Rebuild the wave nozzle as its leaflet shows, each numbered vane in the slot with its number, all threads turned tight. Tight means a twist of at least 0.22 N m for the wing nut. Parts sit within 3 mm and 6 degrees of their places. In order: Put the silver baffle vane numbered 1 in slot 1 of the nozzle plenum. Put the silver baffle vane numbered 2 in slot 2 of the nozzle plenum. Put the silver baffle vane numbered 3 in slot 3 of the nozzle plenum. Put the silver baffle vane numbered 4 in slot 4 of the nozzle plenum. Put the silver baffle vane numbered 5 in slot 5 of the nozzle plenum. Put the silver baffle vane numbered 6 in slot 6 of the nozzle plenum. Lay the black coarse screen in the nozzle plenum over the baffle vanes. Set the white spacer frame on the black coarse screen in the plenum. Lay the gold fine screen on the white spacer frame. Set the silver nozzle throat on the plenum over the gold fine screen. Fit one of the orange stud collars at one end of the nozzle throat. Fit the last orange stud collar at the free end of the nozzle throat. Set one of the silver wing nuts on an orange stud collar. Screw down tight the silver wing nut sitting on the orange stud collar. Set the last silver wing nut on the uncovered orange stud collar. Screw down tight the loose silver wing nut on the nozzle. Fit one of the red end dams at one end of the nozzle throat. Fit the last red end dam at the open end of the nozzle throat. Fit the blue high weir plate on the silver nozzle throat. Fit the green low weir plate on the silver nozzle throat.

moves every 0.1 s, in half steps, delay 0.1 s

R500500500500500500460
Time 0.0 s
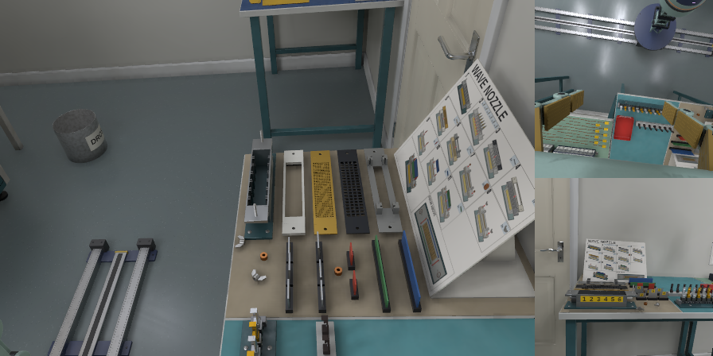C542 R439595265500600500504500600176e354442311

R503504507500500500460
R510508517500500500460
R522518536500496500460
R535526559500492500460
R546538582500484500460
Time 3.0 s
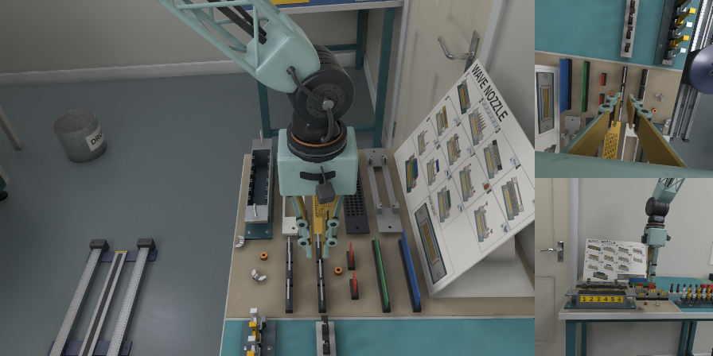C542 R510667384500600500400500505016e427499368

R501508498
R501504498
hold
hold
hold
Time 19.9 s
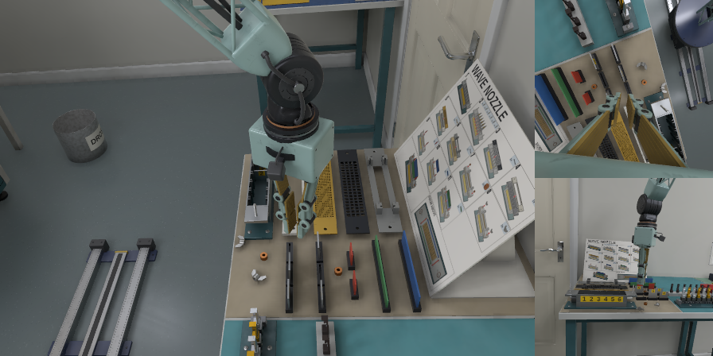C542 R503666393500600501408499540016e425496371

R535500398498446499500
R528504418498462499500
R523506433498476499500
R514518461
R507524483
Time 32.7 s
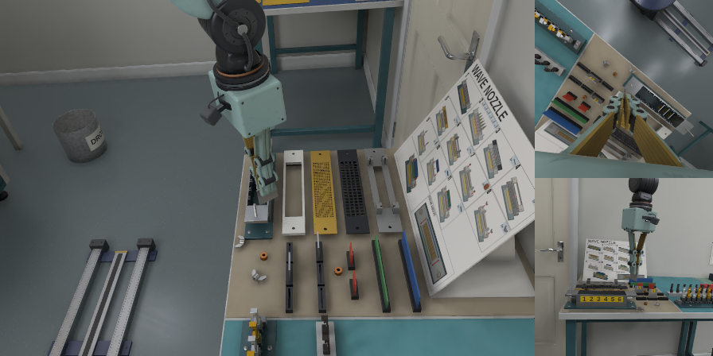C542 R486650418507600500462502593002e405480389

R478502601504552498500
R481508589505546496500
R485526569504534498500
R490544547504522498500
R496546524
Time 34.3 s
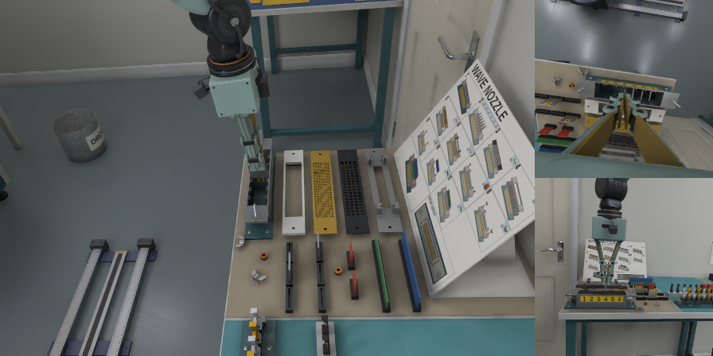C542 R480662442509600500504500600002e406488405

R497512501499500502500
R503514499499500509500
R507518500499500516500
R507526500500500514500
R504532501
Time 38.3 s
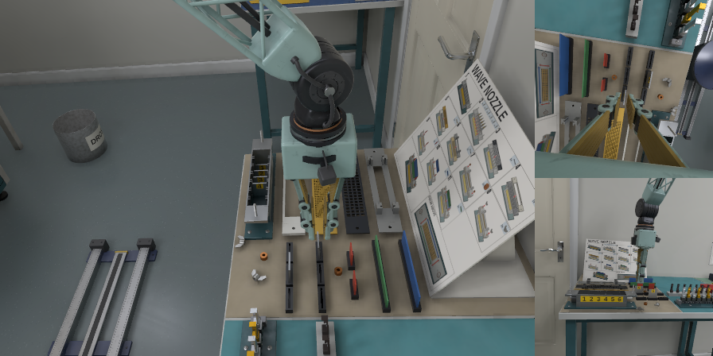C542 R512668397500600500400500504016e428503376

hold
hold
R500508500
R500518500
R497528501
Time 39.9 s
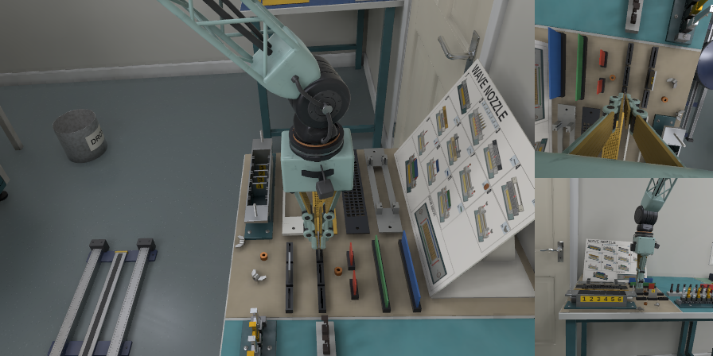C542 R511675397500600500400500504002e430507377

R495450504500510500500
R493434507500524500500
R487430515503544499500
R482442524503560499500
R471456536503568499500
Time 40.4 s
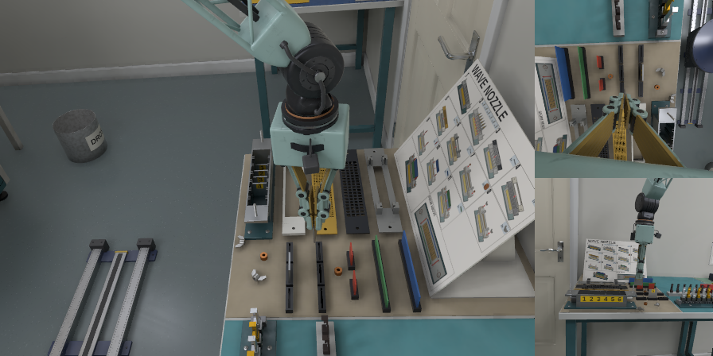C542 R509660400502600501406502533002e423496377

R462466546503572499500
R453478555502572497500
R450490560502570497500
R447496565503566499500
R447498565504564501500
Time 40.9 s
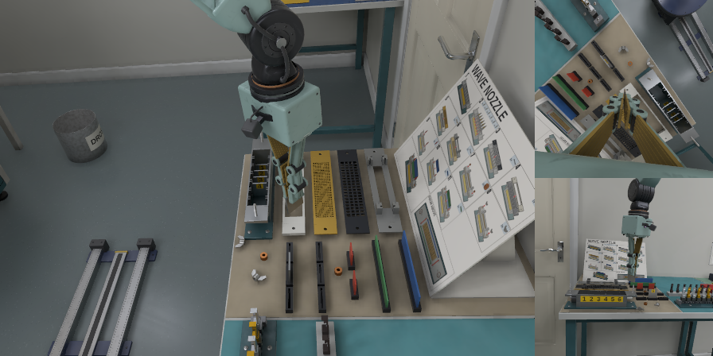C542 R496655416506600501448503585002e414487385

R448500564504564501500
R447498561504562498500
R453500555504556498500
R458500549503548499500
R463502545503536502500
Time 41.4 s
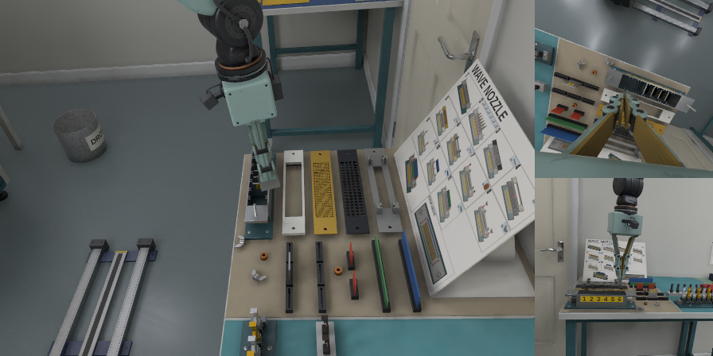C542 R485655430509600500491501600002e406483396

R469506539502526501500
R478514526502514501500
R491522511
R499520502
R500514500
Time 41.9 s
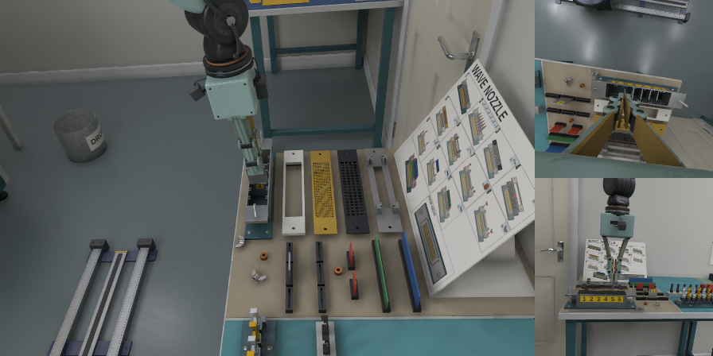C542 R480659435508600499503500600002e405485400

R500506500
R500504500
R500502500500502500500
hold
hold
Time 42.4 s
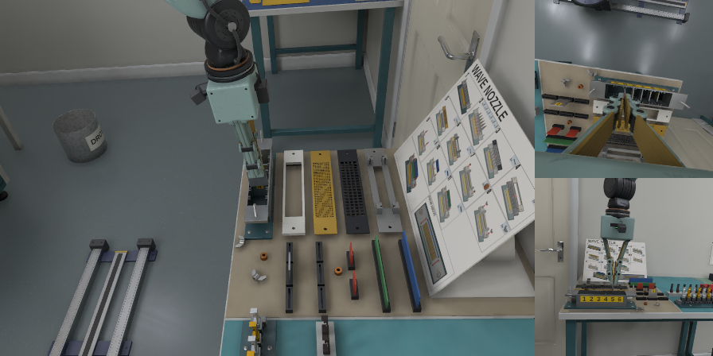C542 R480660435508600500504500600002e406486400

hold
R497504501
R496508499
R496510499
R496508499
R500510500499500504500
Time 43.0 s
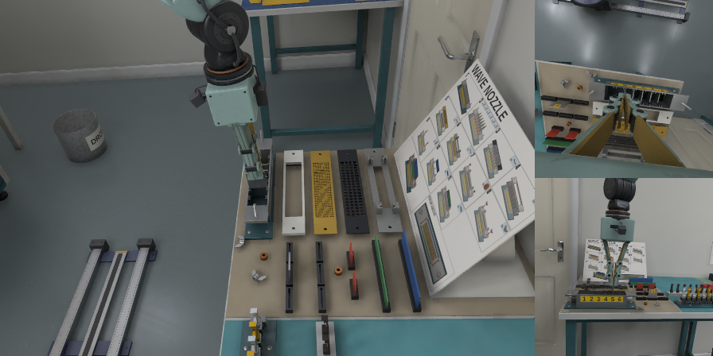C542 R480662435508600500504500600002e406486401

R504512501501500510500
R507516500501500513500
R507520500502500511500
R504526501
R503530499
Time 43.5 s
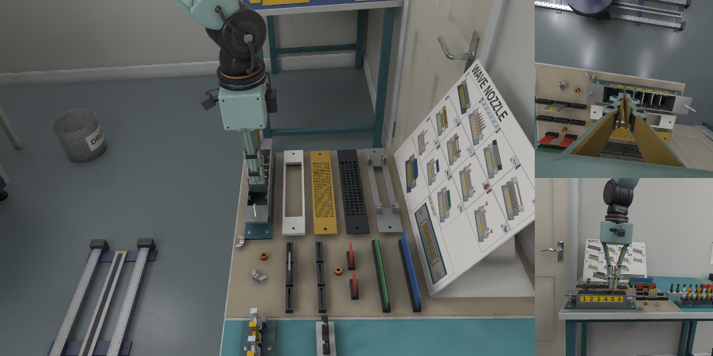C542 R481666435500600500504500600002e412493401

R500536500
R500532500
R500528500
R500520500
R500510500
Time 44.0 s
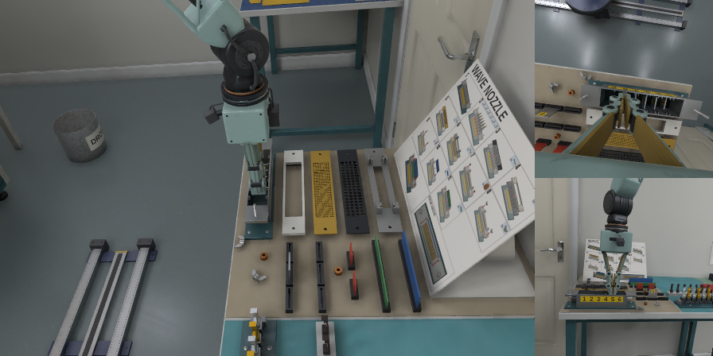C542 R481674435500600500504500600002e415497402

hold
hold
R500500500500500500510
R500500500500500500503
R500498500
R500488500
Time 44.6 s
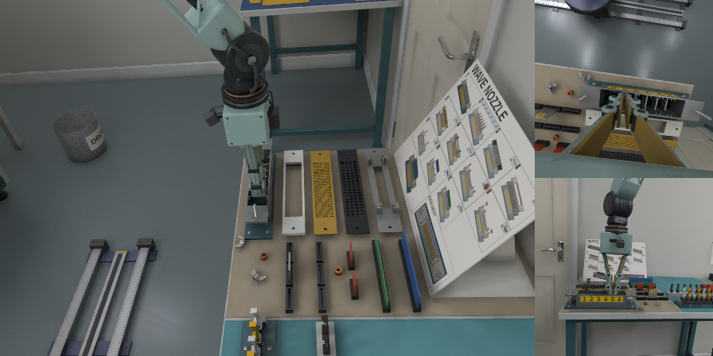C542 R481674435500600500504500600008e415497402

R501474498500498500500
R501452496500492500500
R502438489500484500508
R507438476500466500500
R511454462500450500500
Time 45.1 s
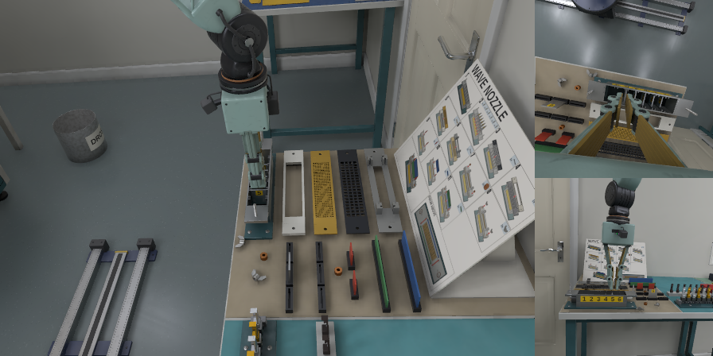C542 R481662433501600501492499600016e410490398

R519474443499438502500
R522486428499434502500
R527494417499430502500
R527498412500430500500
R527498412498430499500
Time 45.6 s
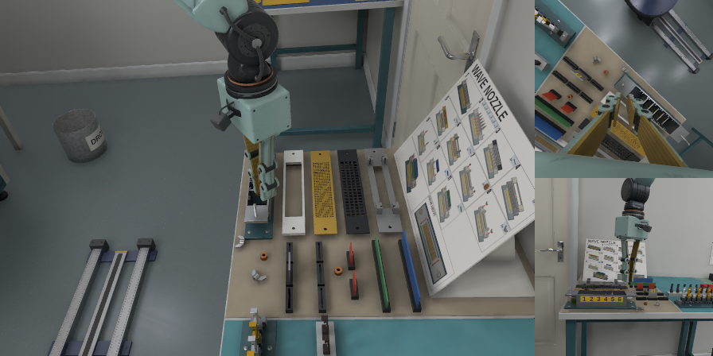C542 R487658415500600501437499578016e413486386

R527500412498432499500
R526500411498432499500
R526502411498432499500
R523502422498438499500
R520504434498446499500
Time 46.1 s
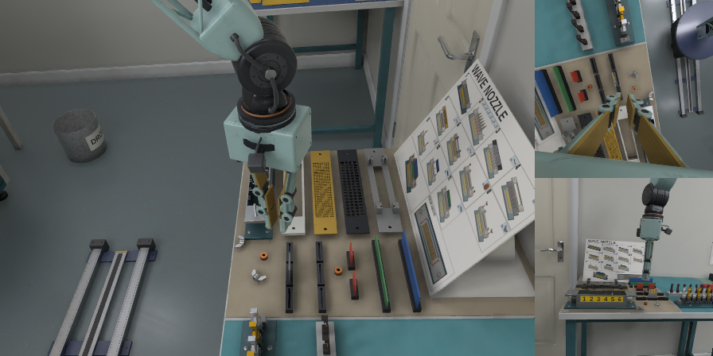C542 R493659392500600502404499529016e417486372

R516516448497456498500
R511530462497466498500
R506538480497482501500
R503532492497494501500
R500522500
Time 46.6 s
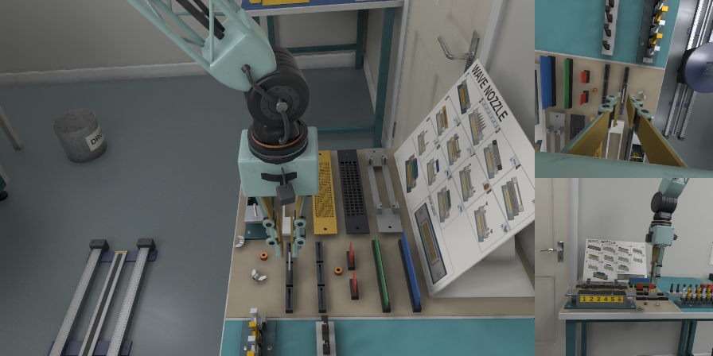C542 R496666384499600500400499504016e421491368

R499512502
R500506500
R500504500
R500502500
hold
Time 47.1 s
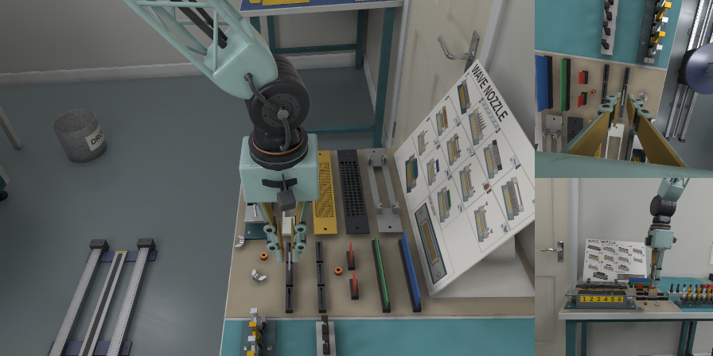C542 R496667384500600500400500505016e422492369

hold
R500508500
R500518500
R502528501
R502532501
R502528501
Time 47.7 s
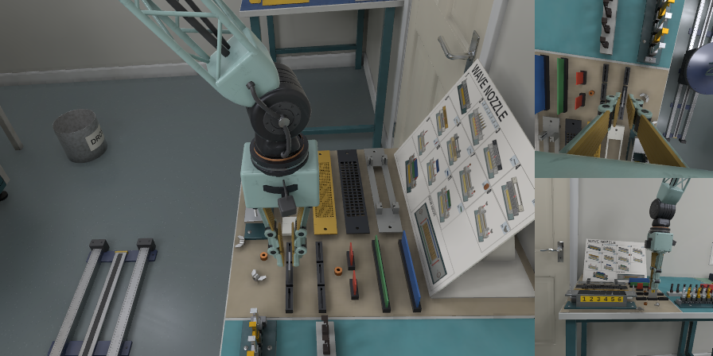C542 R496673384499600500400499505016e424495369

R502518501501498498484
R500506500
hold
hold
hold
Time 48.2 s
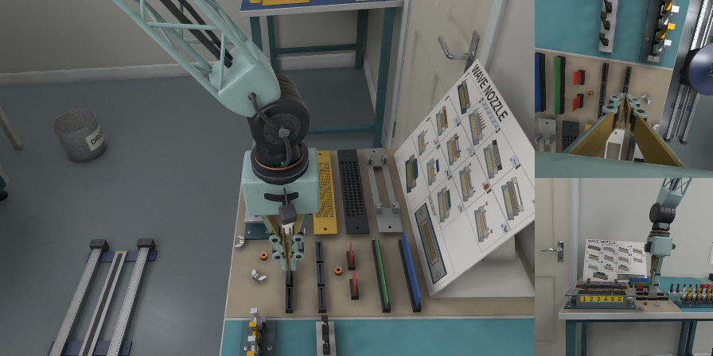C542 R496674384500600500400500504002e425496369

hold
R500498500
R500486500
R500470500500502500500
R502442501500508500500
R501420503500518500500
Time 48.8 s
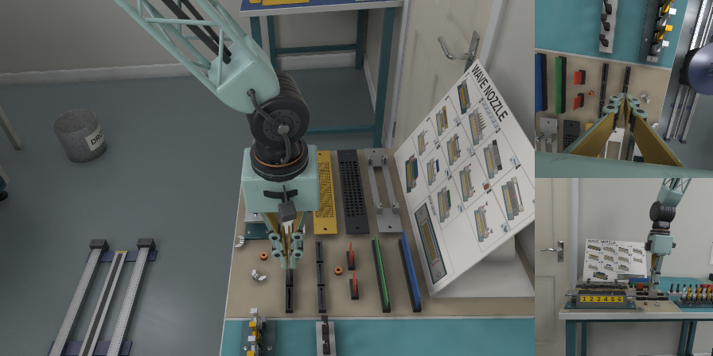C542 R496670384500600500400500505002e422492369

R495412511501538498500
R490422522501558498500
R486438539503570499500
R482450553503574499500
R476466568504574498500
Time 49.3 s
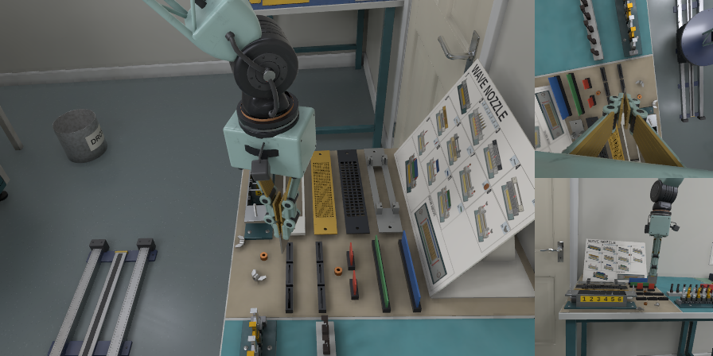C542 R494651390503600501412502548002e411480371

R471482579504572498500
R468494584504568498500
R467498586504566498500
R468500587504566498500
R469500585504564498500
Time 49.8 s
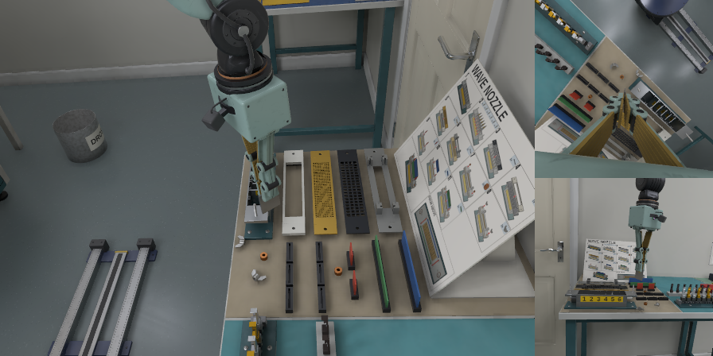C542 R486648410507600500457503590002e404477384

R472506575506558499500
R476512561506550499500
R482526545506538499500
R488540533503528499500
R493544517
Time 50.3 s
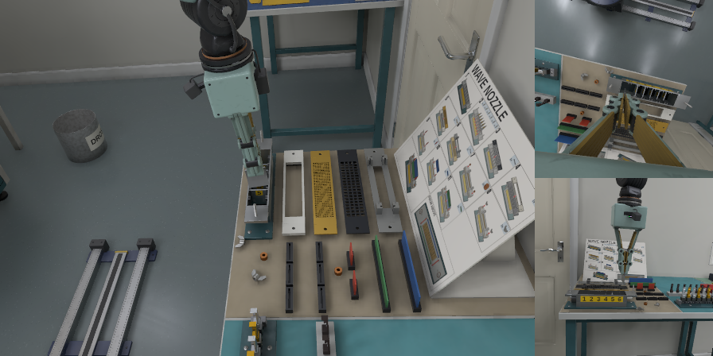C542 R480651427508600499500501600002e403480394

R498536506
R499522502503500499500
R500514500
hold
R500502500
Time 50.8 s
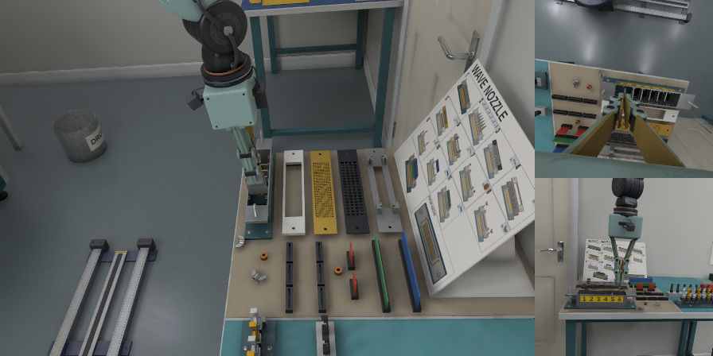C542 R480658428509600500504500600002e405483396

hold
hold
R498504499
R496508499498500499500
R496510499
R497508501497500501500
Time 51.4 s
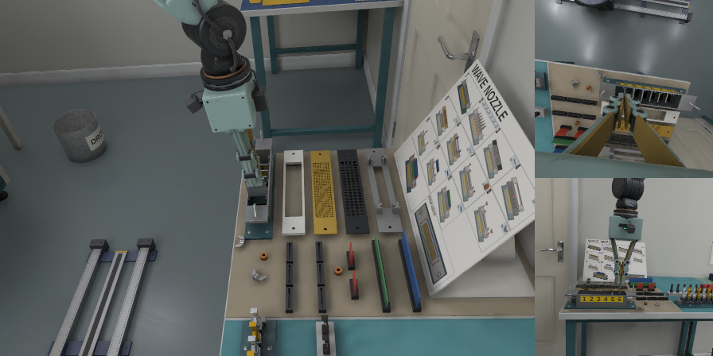C542 R479660428509600499504500600002e405484396

R500510500498500506500
R504514501499500512500
R507516500501500513500
R507520500502500511500
R504526501
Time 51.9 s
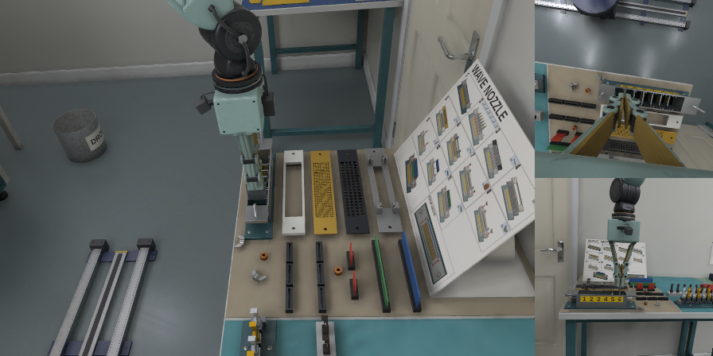C542 R480663428500600499504501600002e410489397

R501532498
R501536498
R500532500
R500526500
R500520500
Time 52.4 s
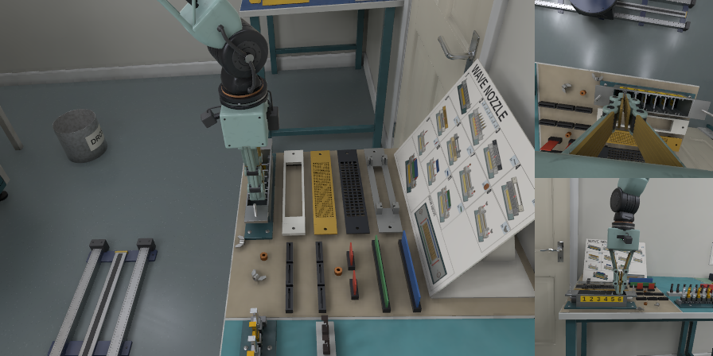C542 R480672428500600499504501600002e414494398

R500510500
R500504500
hold
hold
R500500500500500500510
R500500500500500500503
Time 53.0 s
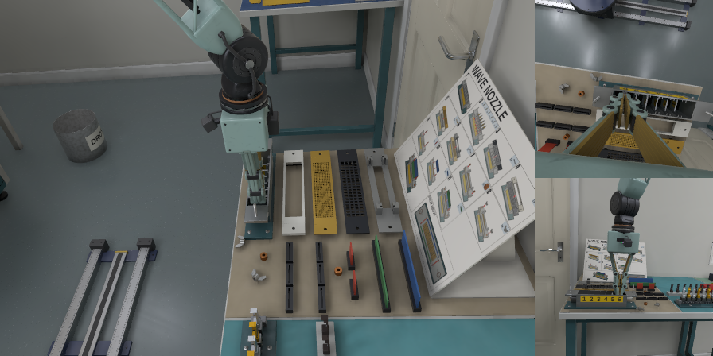C542 R480673428500600499504501600002e415495398

R500498500
R500486500
R503474499500498500540
R517466504500490500540
R535468509500480500540
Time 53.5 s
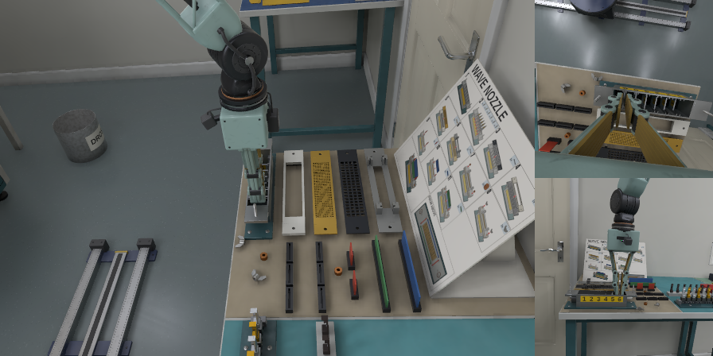C542 R482668428501600499501501600009e413493397

R557482516499460502540
R572494522499442502538
R587502525500428500500
R595502527501422498500
R596500529501418498500
